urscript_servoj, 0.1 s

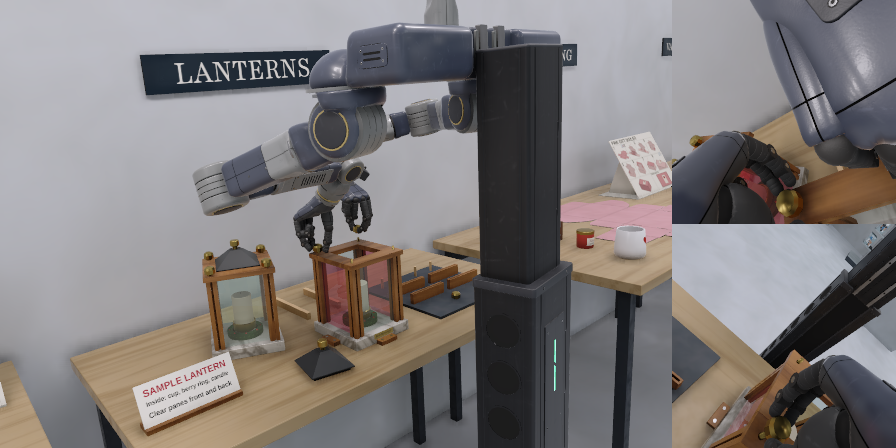R joints 30 84 -99 78 115 -104 -128, 399 -150 247, 0 0 -100, -100 5 0, 17, tips 15 30 124, 24 62 125, 6 62 125, -10 43 56, -22 42 50. L joints 11 69 -97 106 31 -96 99, 419 -21 226, 0 0 -100, -100 -7 0, 30, tips 15 -25 125, 24 -70 126, 6 -69 125, -10 -40 67, -21 -39 60. Torso joints 694. Base. Camera -525 884 591, 68 -70 -23, -73 -68 -8
servoj([0.5186, 1.4652, -1.7230, 1.3527, 2.0037, -1.8065, -2.2264]) # right
rq_move(210) # right
set_thumb([0.015, 0.030, 0.124]) # right
set_index([0.024, 0.062, 0.125]) # right
set_middle([0.006, 0.062, 0.125]) # right
set_ring([-0.010, 0.043, 0.056]) # right
set_little([-0.022, 0.042, 0.050]) # right
servoj([0.1873, 1.2085, -1.6906, 1.8466, 0.5481, -1.6730, 1.7193]) # left
rq_move(176) # left
set_thumb([0.015, -0.025, 0.125]) # left
set_index([0.024, -0.070, 0.126]) # left
set_middle([0.006, -0.069, 0.125]) # left
set_ring([-0.010, -0.040, 0.067]) # left
set_little([-0.021, -0.039, 0.060]) # left
set_torso([0.694])
set_base([0.000, 0.000, 0.0000])

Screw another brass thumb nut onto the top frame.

servoj([0.5161, 1.4558, -1.7274, 1.3463, 1.9945, -1.8015, -2.2317]) # right
rq_move(249) # right
set_thumb([0.016, 0.041, 0.121]) # right
set_index([0.023, 0.056, 0.124]) # right
set_middle([0.006, 0.057, 0.123]) # right
set_little([-0.021, 0.041, 0.051]) # right
set_index([0.023, -0.069, 0.125]) # left
set_ring([-0.010, -0.041, 0.066]) # left
set_little([-0.021, -0.039, 0.059]) # left
set_base([0.000, 0.000, -0.0001])
